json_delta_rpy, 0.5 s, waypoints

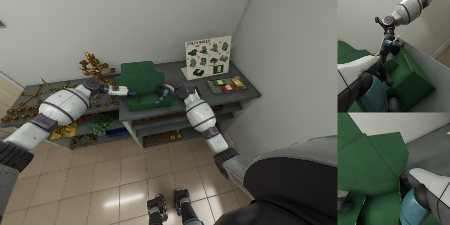R 726 -70 57, 4 84 -54, 96 -19 -21, 119, tips 26 -25 145, 30 150 137, 5 152 138. L 758 126 56, 26 -30 -92, 8 95 -29, 17, tips 24 -32 133, 25 -85 135, 8 -54 92. Base. Camera 144 -17 693, 54 -13 -83, -24 -97 0

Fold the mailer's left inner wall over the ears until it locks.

{"right": {"position": {"x": -1.5, "y": 2.1, "z": -3.2}, "rotation": {"roll": 0.2, "pitch": -0.4, "yaw": 0.7}, "thumb": {"thumb_x": -5.4, "thumb_y": -5.5, "thumb_z": -2.5}, "index": {"index_x": 0.1, "index_y": 0.9, "index_z": 0.4}, "middle": {"middle_x": 1.1, "middle_y": -3.1, "middle_z": 2.6}}, "left": {"position": {"x": 0.0, "y": 1.0, "z": -13.1}, "rotation": {"roll": 18.7, "pitch": -5.8, "yaw": 1.8}, "thumb": {"thumb_x": 0.0, "thumb_y": 1.0, "thumb_z": 0.0}, "index": {"index_x": -0.2, "index_y": 0.9, "index_z": 0.2}, "middle": {"middle_x": 0.0, "middle_y": 0.0, "middle_z": 2.0}}, "base": {"forward": -0.1, "left": 0.1, "turn_left": 0.0}}
